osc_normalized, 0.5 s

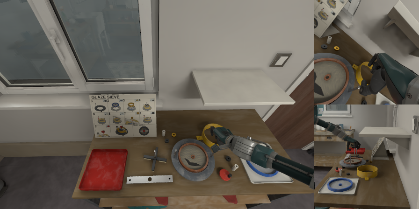R 489 -324 175, 17 1 -99, 98 6 17, 30, tips 16 16 109, 16 77 108, 6 44 74, -10 40 66, -22 39 59. Base. Camera 133 -9 820, 71 -3 -71, -4 -100 0

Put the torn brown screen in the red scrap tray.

[-0.155, 0.478, -0.471, -0.019, 0.208, 0.091, 0.45, -0.004, 0.001, 0.000, -0.003, 0.002, -0.002, -0.001, -0.006, -0.004, -0.006, 0.000, 0.002, 0.000, 0.000, 0.000, 0.000, 0.000, 0.000]
